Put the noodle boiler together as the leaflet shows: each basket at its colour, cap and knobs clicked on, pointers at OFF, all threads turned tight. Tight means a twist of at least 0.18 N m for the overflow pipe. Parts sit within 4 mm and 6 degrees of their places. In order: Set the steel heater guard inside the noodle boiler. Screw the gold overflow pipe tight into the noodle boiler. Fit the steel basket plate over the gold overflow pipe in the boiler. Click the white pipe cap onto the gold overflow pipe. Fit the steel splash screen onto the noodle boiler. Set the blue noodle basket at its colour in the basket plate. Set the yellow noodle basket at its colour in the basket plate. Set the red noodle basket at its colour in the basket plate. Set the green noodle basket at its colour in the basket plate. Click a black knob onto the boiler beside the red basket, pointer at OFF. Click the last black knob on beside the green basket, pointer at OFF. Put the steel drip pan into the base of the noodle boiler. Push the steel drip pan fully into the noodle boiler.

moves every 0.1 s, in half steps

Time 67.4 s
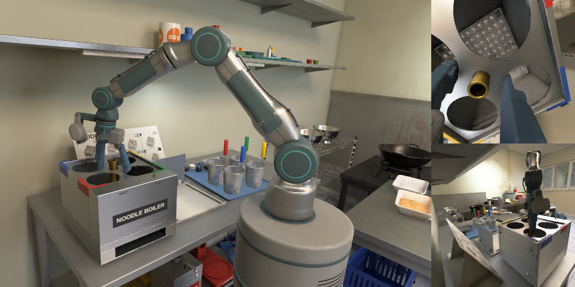C516 R409599484488599501401488502086e499490467

hold
hold
R504496498
R500490498
R498480500
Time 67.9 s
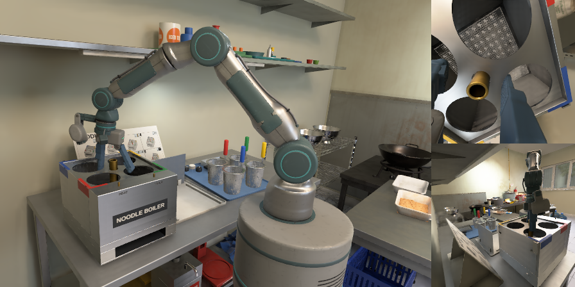C516 R408599485489599501401489502090e499490467

R498458500
R500438500
R504430506
R512438514500498500462
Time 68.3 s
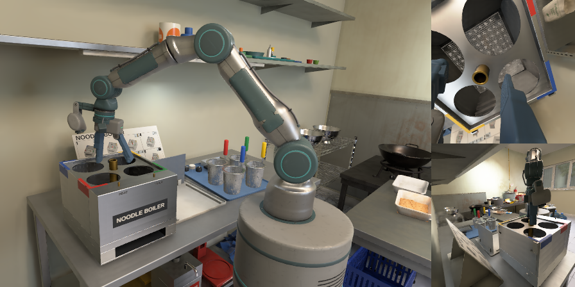C516 R408588485488599501401488502090e502488466

R526450538
R541462561502498500500
R558482585506496498500
R572498602508494498500
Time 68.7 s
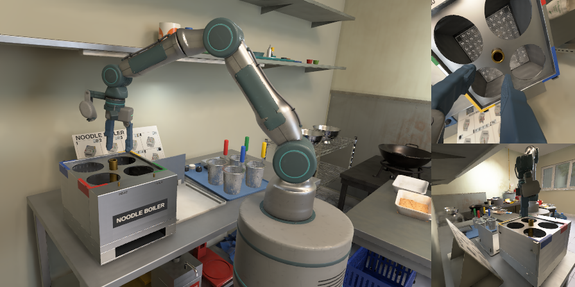C516 R415581497489599502401489500052e508483470

R576510615508492498500
R577514620510492498500
R571516622512492497500
R567518625512490497500
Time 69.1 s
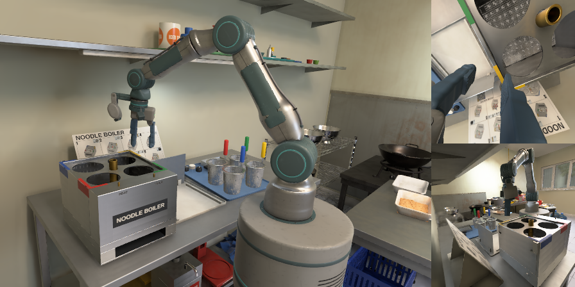C516 R431584521489599507401490493052e515481478

R561522628512490497500
R556526631514490498500
R552530632516490498500
R548534630516488498500
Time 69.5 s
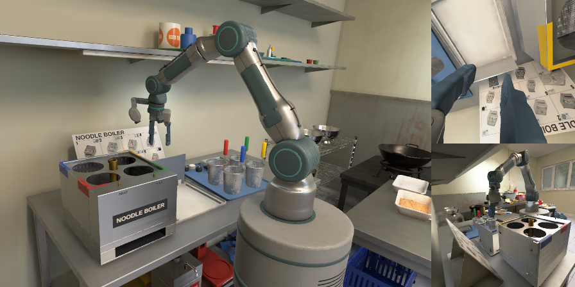C516 R442590548490598515401492485052e517483488

R547536631516488499500
R544536632516488499500
R544536632516490499500
R543538631516490500500
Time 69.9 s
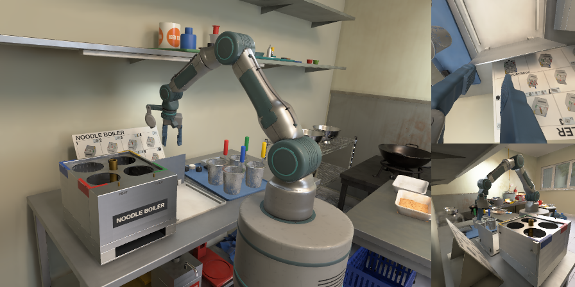C516 R451598575489597524403495476052e517490501

R543538631516488502500
R543538632514488502500
R544538630514490502500
R542542629515492501500
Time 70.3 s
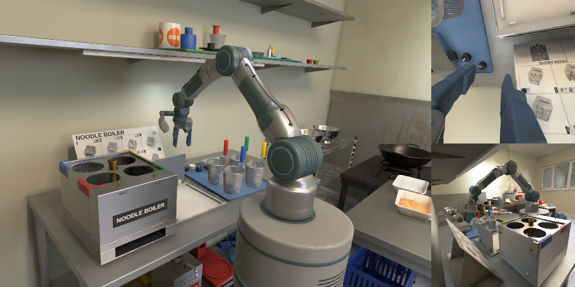C516 R460607603486594531405497468052e519500515

R541544628515492501500
R537548626512492502500
R534552613510494502500
R528554597508494501500
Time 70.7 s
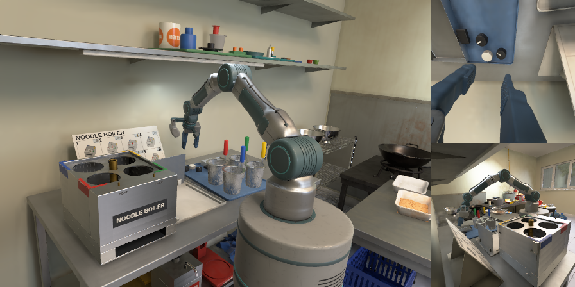C516 R468617628484592537407499463052e521516530

R520552573508496501500
R513548551
R505536528506498502500
R502522516
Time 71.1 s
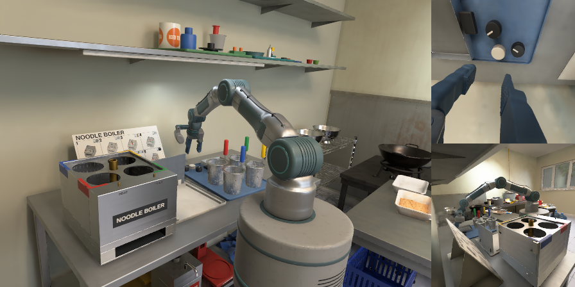C516 R472627641483590539408500460052e522529537

R502508505
hold
R499498497
hold
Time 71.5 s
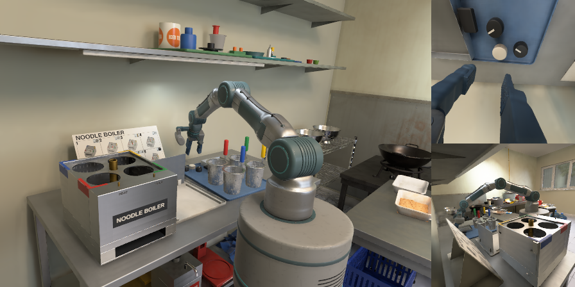C516 R472629642482590540408500460052e522530538

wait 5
R499498497
hold
hold
R500496496
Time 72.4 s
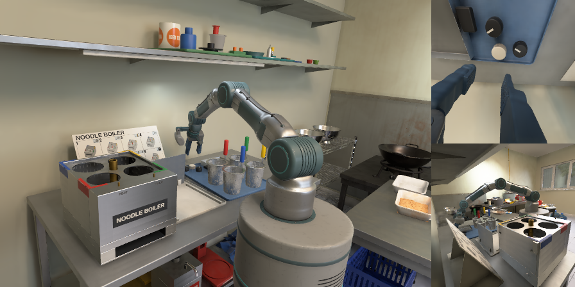C516 R471629642482590540408500460052e522530538

hold
R502502496498502499500
R503516497495504498500
R505534498491506496500
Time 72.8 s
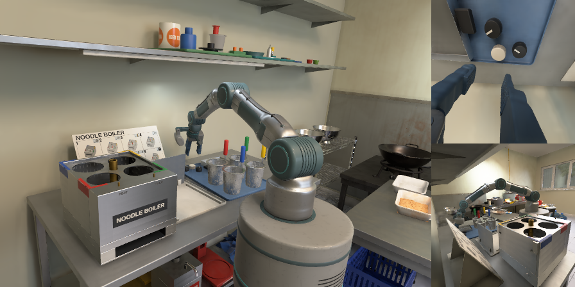C516 R471630641483591539408500461052e522532539

R505546498487510495500
R505548498489510495500
R503542497493506497500
R502534494
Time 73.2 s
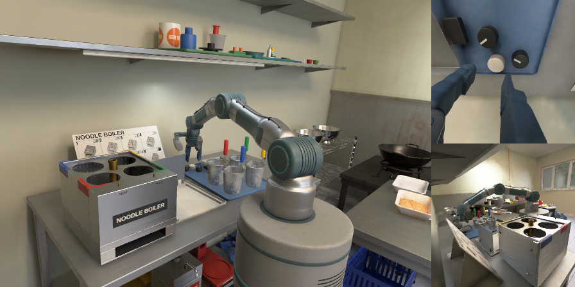C516 R472640641488594532406500467052e520543541

R501530496
R501526498
R501524498
R501514496
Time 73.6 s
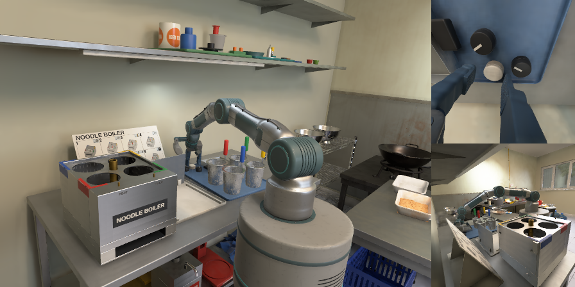C516 R472647641489594532406500467052e519548542

R501504496
hold
hold
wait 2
R503496499
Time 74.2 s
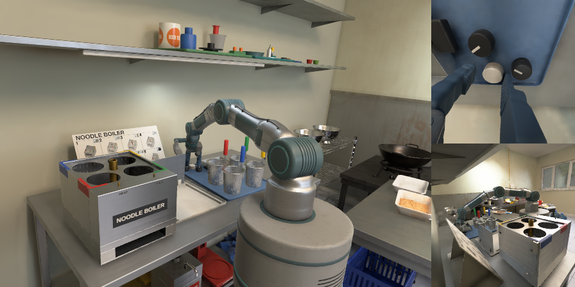C516 R472647641488594532406500467052e519548542

R504498499
R506498500
R506498500501500498460
R504498499501500498460
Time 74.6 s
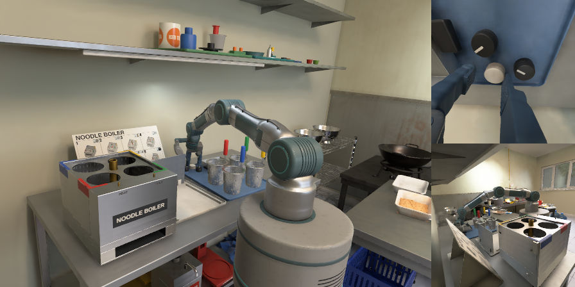C516 R473648642489594532406500467052e520549543

R501498498500500500460
hold
hold
hold
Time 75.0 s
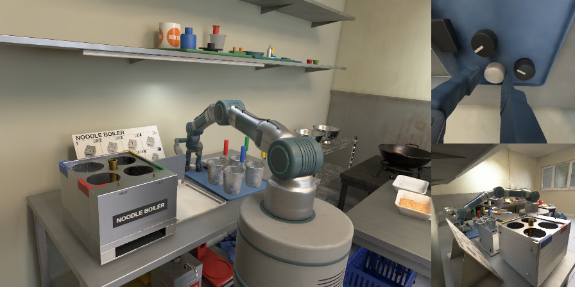C516 R473648642489594532406500467037e520549543

R501496496500500500460
R501498496500500500490
R501494496502500501490
R504484499502500501490
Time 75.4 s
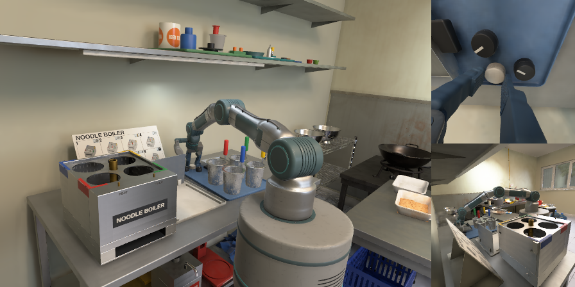C516 R473647642489594532406500467036e520548543

R506468500
R510442491500498500500
R508420477500496500500
R500406453498492499500
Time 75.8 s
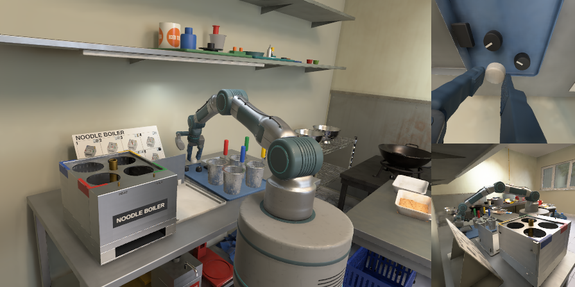C516 R475635640488594533406500465036e521538541

R487408427498488499500
R470412402499486497500
R458420389499484497500
R451428381498480499500
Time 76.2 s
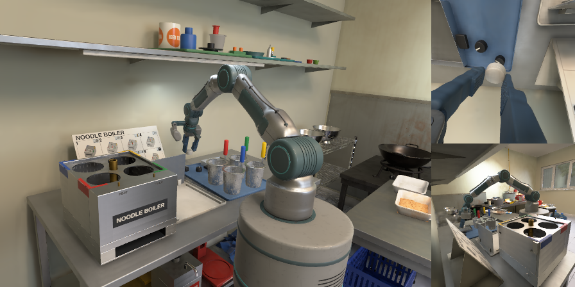C516 R468618620485594532411501455036e521514529

R448434379498478499500
R445436378498476499500
R444440374498474499500
R446444374497474501500
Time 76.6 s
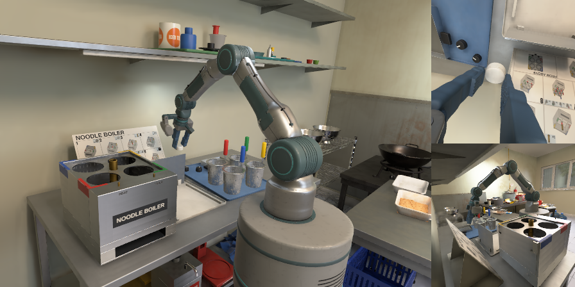C516 R457605594480594529420501440036e520497513

R448446374497472500500
R449450371497472500500
R450452369498472499500
R449454368499470499500
